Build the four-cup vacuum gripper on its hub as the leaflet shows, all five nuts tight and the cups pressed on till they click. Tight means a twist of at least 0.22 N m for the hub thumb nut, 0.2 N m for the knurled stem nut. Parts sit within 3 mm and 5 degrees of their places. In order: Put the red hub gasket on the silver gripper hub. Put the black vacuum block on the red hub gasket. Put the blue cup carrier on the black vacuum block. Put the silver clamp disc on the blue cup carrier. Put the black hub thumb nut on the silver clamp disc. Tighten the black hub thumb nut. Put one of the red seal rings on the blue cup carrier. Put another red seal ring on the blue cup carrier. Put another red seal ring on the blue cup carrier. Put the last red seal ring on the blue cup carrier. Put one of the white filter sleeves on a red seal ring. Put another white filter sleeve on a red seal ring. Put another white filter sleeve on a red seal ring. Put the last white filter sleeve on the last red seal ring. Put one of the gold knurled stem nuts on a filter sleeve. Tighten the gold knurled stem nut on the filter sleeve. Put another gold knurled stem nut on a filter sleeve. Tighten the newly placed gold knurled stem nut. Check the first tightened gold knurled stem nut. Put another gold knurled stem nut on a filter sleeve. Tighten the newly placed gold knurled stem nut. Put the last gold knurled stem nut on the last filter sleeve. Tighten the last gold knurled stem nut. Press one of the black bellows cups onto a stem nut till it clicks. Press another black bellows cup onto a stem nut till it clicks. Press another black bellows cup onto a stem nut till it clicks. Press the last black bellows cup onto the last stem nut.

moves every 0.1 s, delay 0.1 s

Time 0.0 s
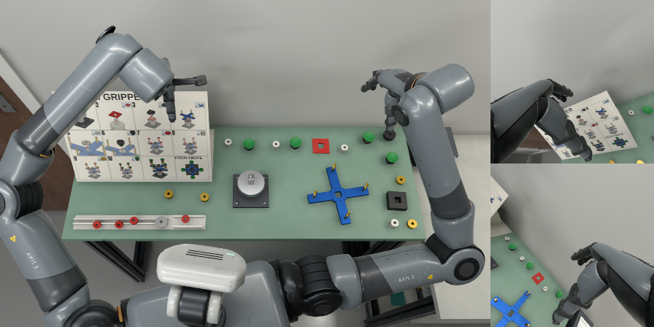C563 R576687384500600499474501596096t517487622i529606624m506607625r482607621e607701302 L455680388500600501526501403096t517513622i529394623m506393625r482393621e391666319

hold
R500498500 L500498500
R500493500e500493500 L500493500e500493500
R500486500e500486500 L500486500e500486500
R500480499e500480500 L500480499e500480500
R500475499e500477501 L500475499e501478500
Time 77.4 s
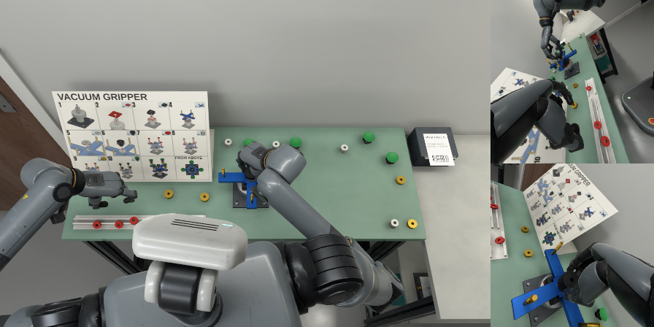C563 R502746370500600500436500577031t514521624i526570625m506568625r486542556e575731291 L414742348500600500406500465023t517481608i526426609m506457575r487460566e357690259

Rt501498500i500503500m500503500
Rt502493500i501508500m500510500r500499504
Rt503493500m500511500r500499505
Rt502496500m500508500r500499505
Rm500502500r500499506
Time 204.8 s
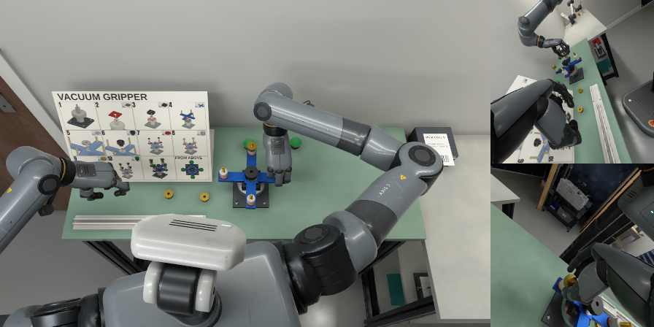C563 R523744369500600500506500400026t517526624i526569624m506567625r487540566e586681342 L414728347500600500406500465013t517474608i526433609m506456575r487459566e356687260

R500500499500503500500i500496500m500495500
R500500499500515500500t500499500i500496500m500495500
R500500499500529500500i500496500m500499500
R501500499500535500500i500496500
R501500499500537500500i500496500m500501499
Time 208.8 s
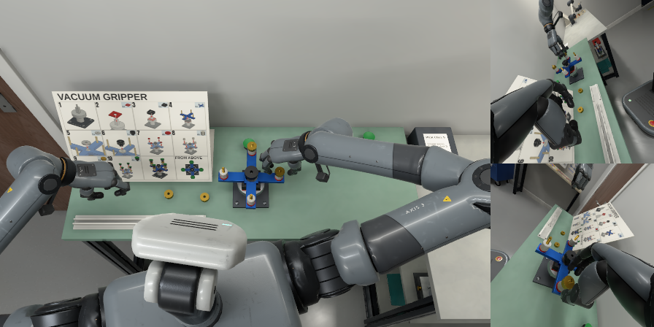C563 R522738369500600500402500521040t516519623i526575625m506575624r487540566e598641312 L414729347500600500406500465013t517474608i526433609m506456575r487459566e356687260

R485484517500483500500
R477490527499473500500
R474496533499466500500
R473500534500464500500
R473504528500469499500e469551549
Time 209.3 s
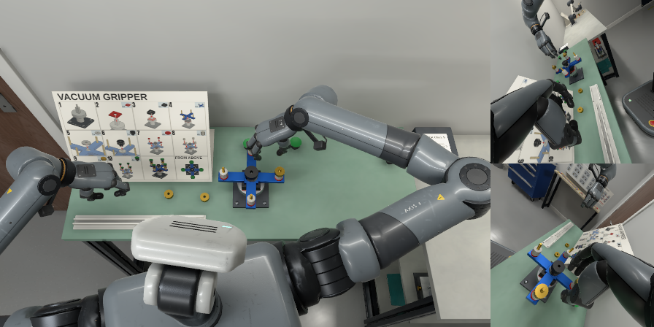C563 R512732381499600500403499477040t516518623i526575625m506575625r487541566e595672331 L414728347500600500406500465013t517474608i526433609m506456575r487459566e356687260

R476506521500477499500
R486509511500487499500
R496511503501495500500
R501508500
R502504500
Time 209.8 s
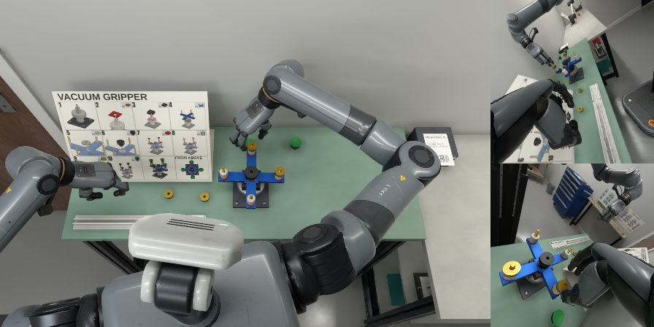C563 R503736388500600500414500449040t516518623i526575625m506575625r487541566e585682342 L413729347500600500406500465013t517474608i526433609m506456575r487459566e356687260

R500501500
hold
R499500500
hold
hold
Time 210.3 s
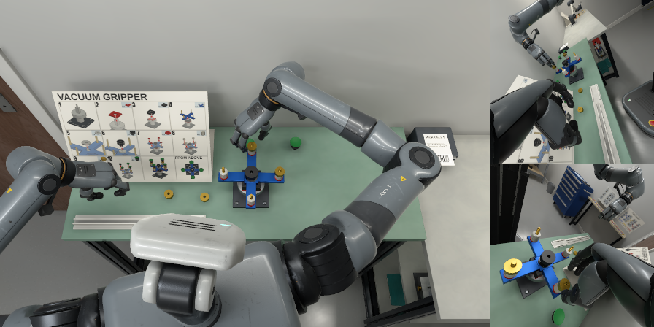C563 R503737389500600500414500449040t516518623i526575625m506575625r487541566e585682342 L413729347500600500406500465013t517474608i526433609m506456575r487459566e356687260

R500508500t500502500i500499500m500499500
R499516500t501504500i500498500m500498500
R498518500t500501500i500499500m500499500
R499515501
R500508500
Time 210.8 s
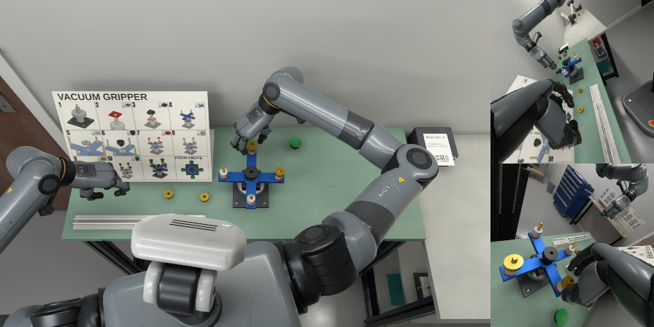C563 R503743389500600500414500449036t517521623i526574625m506573625r487541566e584685342 L413729347500600500406500465013t517474608i526433609m506456575r487459566e356687260

hold
R501500499500500500500
hold
R500500500t500502500i500497500m500497500
R500499500t500504500i500495500m500495500
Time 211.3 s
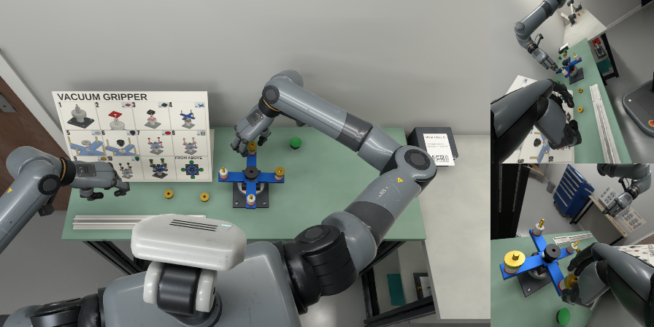C563 R503744388500600500414500449037t517520623i526574625m506574625r487541566e585685342 L414729347500600500406500465013t517474608i526433609m506456575r487459566e356687260

Ri500495500m500495500
Rt500504500i499495500m500495500
R500500500t500503500i500495500m500495500
Rt500503500i499495500m500495500
R500500500500502500500t500504500i499494500m500495500
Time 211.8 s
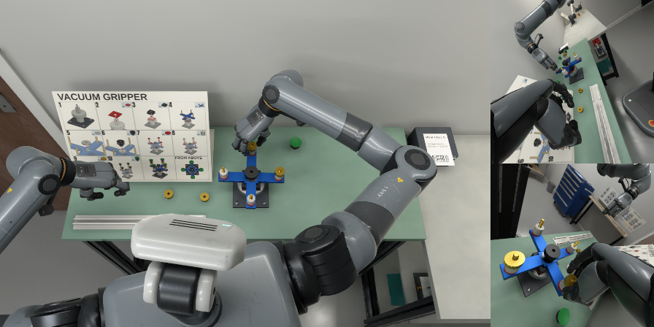C563 R503744389500600500414500449025t517525623i525566625m506566625r487541566e585685342 L414728347500600500406500465013t517474608i526433609m506456575r487459566e356687260

R500500500500510500500t500504500i499494500m500495500
R500500500500518500500t501500500i500499500m500499500
R500500500500522500500t502513497i500494498m500494497r500500499
R500500500500523500500t503526491i499488495m500489494r500500497
R500500500500524501500t504534486i499484493m500484492e513486487
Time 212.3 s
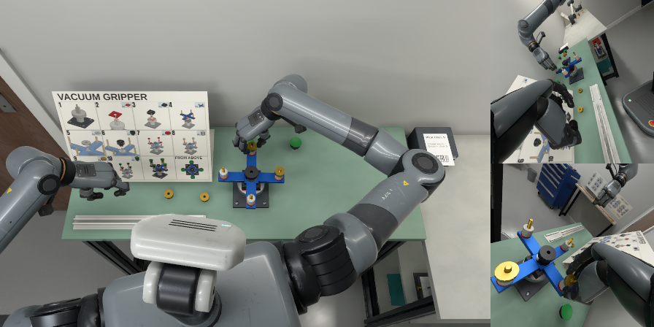C563 R503744388500600500403500474019t517527623i525562625m506563625r487541566e590683337 L414728347500600500406500465013t517474608i526433609m506456575r487459566e356687260

R499500500500523501500t504529489i499486495m500485493r500500497
R499499501501523500500t505524492i499489496m500486494r500500497
R499499502501524500500t507527490i499488496m500483493
R500500502501524500500t508531488i499488496m500482492r500500497
R500500503500522500500t509533487m500481491r500500497
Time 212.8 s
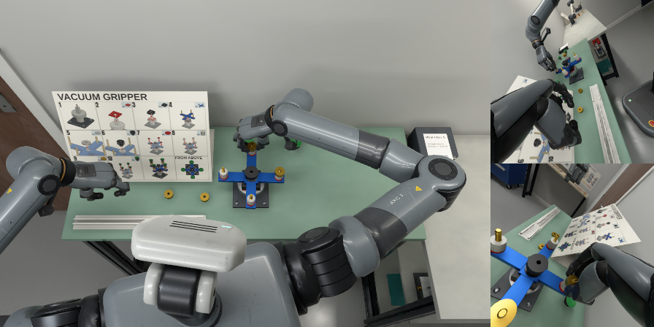C563 R503744388500600500402500517016t513528623i525558624m506564625r487541561e595676331 L413728347500600500406500465013t517474608i526433609m506456575r487459566e356687260

R500500503500517500500t511533487m500480491
R500499503501512500500r500501498
R500499503501509500500t514533486m500480490r500501498
R500500501500498500500
hold
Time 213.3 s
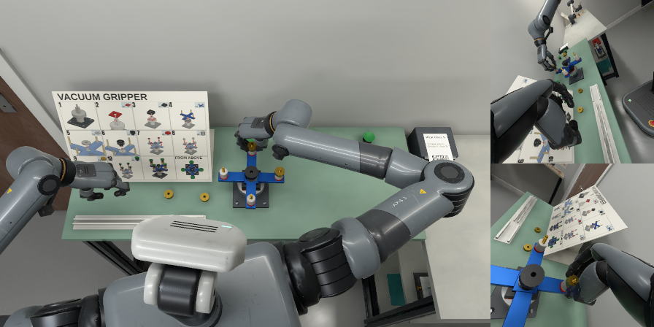C563 R503744388500600500408500539015t510529623i524557623m506564625r487542558e596676329 L414728347500600500406500465013t517474608i526433609m506456575r487459566e356687260

Rt515533486r500501499
R500500501
hold
R500500501500500500500t510523493i499493497m500486494
R500499503500498500500t502506499i500498499m500497499
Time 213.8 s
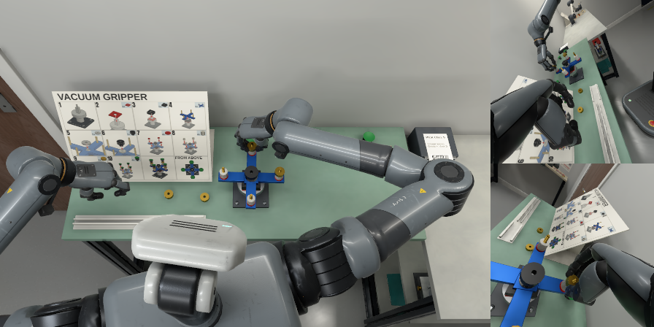C563 R503744388500600500406500534016t511528623i524557624m506564625r486543556e596675329 L414728347500600500406500465013t517474608i526433609m506456575r487459566e356687260

R500499504500497500500t500499500i500501500m500501500
R500499504500498499500t500499500i500502500m500501500
R501500503500498499500t500499500i500502500m500502500
Rt500499500i500502500m500503500
Rt502496500i501509501m500507500r500499503
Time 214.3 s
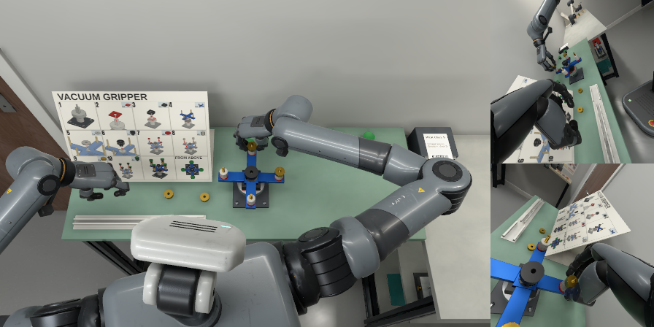C563 R503744388500600499405500530022t511525623i525560624m506566625r486543556e595676330 L413728347500600500406500465013t517474608i526433609m506456575r487459566e356687260

Rt505493500i501514501m500507500r500499505
Rt505496500i501514500r500499505
Ri501506500m500502500r500499506
Rt502501501i500501500r500499505
Rt501501500i500498500r500499504
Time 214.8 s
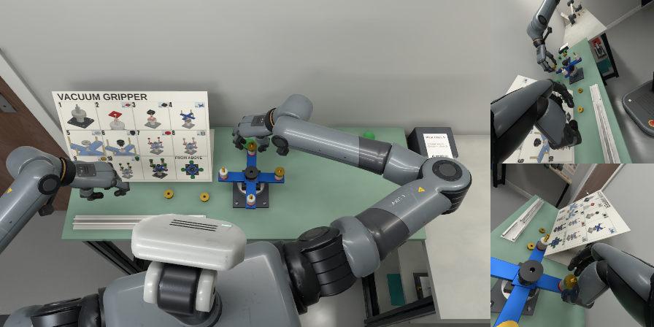C563 R503744389501600500405501530037t516520623i526574625m506573625r487541564e595676330 L413729347500600500406500465013t517474608i526433609m506456575r487459566e356687260

hold
Rr500500501 Li500500501
Rr500500501 Lt500503505i500494508m500500507
Lt500515513i501481515m500495525
Lt500529515i503468514m500471544
Lt501531510i503472507m500448541
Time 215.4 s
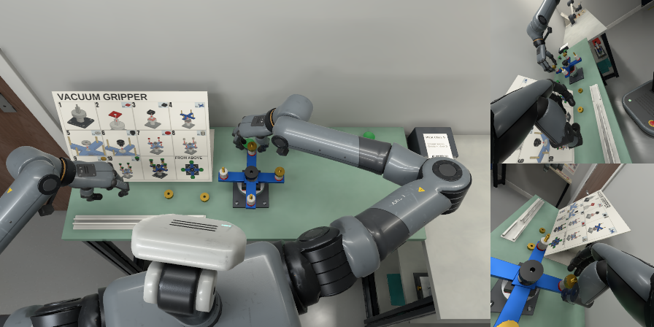C563 R503744389501600500405501530036t517521623i526573625m506573625r487540567e595676330 L414729347500600500406500465039t516488620i527413625m506451601r487459566e356687260

Lt501525502i502480499m500447524
Lm500463506
Lm500482500
hold
Lt499496501i500501500m500501500
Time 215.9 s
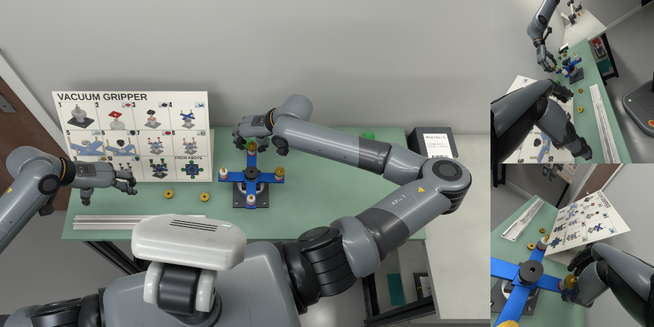C563 R503744389501600499405501530036t517521623i526573625m506573625r487540567e595676330 L414728347500600500406500465096t517512622i529395624m506394625r487459566e356687260

R500492500 L503501502t499487502i499506501m500508500
R500481500 L506503504t500482502i499511501m500511500
R503474499 L510505508i499509500m500511500
R507473497500501500500 L514507511t500489500i499506498m500512500
R522476494500502500500 L519510514t500489500i500505499m500512500
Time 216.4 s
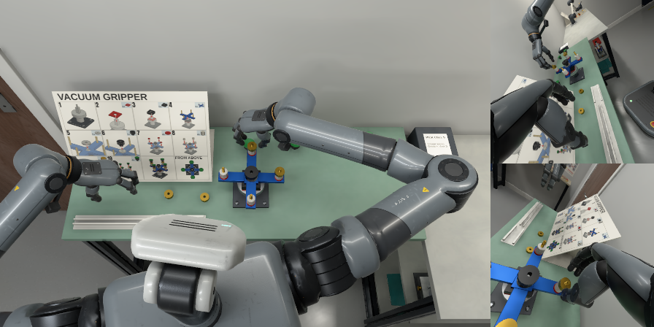C563 R504734388501600500405501531036t517521623i526573625m506573625r487540567e597669329 L418731351500600499406500465069t517494624i528409625m506408625r487459566e357691265

R540482490500503500500 L523513516t500486500i499509500m500512500
R554489487500504500500 L525516517t500495500i499511500m500512500
R561494485500505500500 L526518517t500497500i499510500m500507500
R563497484500506500500 L524521517t500498500i499509500m500505500
R563498485500506500500 L522524517m500504500
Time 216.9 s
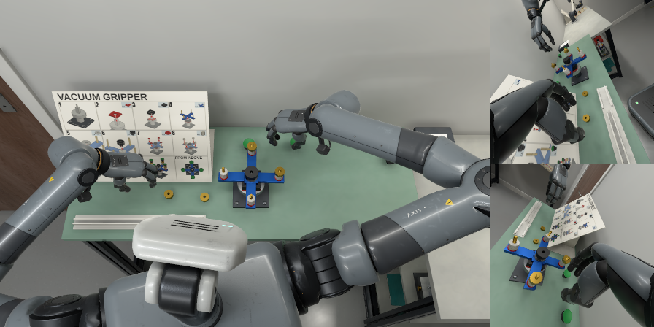C563 R532729382500600501408500539036t517521623i526573625m506573625r487540567e596637309 L431740360500600499406500466045t517484624i526422625m506423625r487459566e363701278

R564499486499506500500 L520527515t500497500
R565500486499506500500e499491470 L518529513t500498499i500503499m500502499
R560501486499506500500e504502471 L516531511i500500499
R552502487500504500500e505507476 L512531508t500499500
R539502490499503500500e505508483 L507530505i500499500
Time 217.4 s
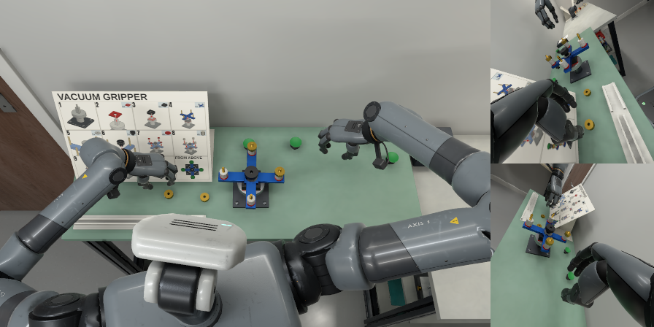C563 R564729375500600501412499548036t517521623i526573625m506573625r487540567e595631293 L440756367500600499406499466038t517481623i526426624m506426624r487459566e370710285

R525501493e503505490 L503527503
R513501497 L501523501m500500501
L501519500
R501500500500500500500 L500513500
L500508500
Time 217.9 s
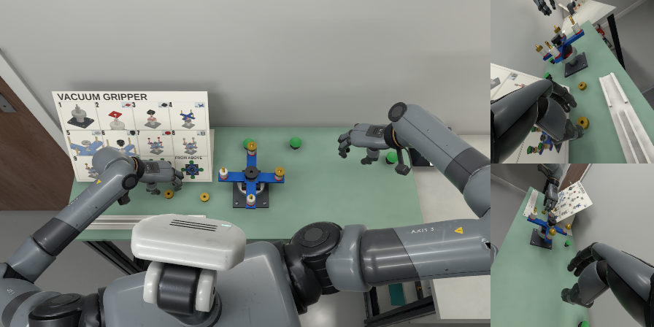C563 R571729374500600500413500549036t517521623i526573625m506573625r487540567e596633291 L441768368500600499406500466038t517480624i526426624m506426625r487459566e373714285

L500504499
L500502499
hold
hold
hold
L500509500
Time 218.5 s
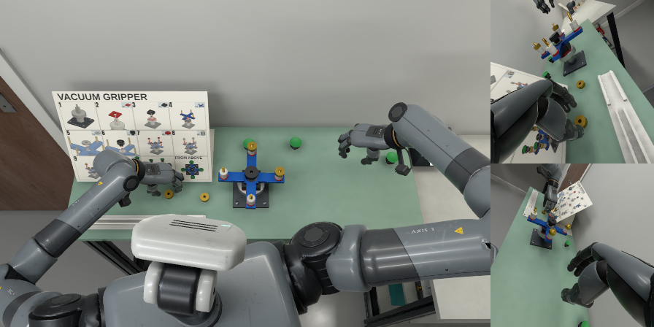C563 R571729374500600500413500549036t517521623i526573625m506573625r487540567e596633291 L441769368500600499406500466038t517480624i526426624m506426625r487459566e373714285

L500517500t500497500i500502500m500503500
L500517500t500495500i500504500m500506500
L499512501t500495500i500504500
L500507500t500495500i500504500m500506500
Lt500495500i500504500m500506500
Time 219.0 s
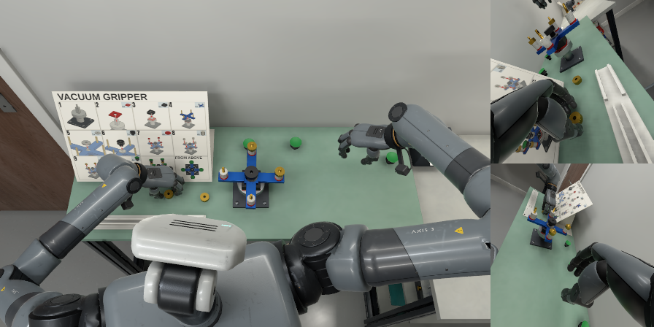C563 R571729374500600500413500549036t517521623i526573625m506573625r487540567e596633291 L441776368500600499406500466028t517476624i526430624m506432625r487459566e375716285

Lt499495500i500504500m500506500
Lt499496500i500504501m500506500
Lt500501499i500504500m500501499
Li500505500m500500499
Li499507500
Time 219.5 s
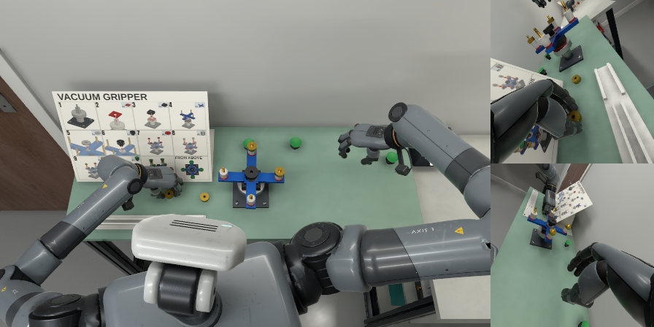C563 R571729374500600500413499549036t517521623i526573625m506573625r487540567e596633291 L441776368500600500406500466022t517474624i525435625m506436625r487459566e375716284

Lt500495499i500501499m500503499
Lt501489498i500502498m500505498r500500498
Li500501499m500505499r500500497
L500498500500499499500t501489498i500504499
L500487500500498499500m500505498r500500497
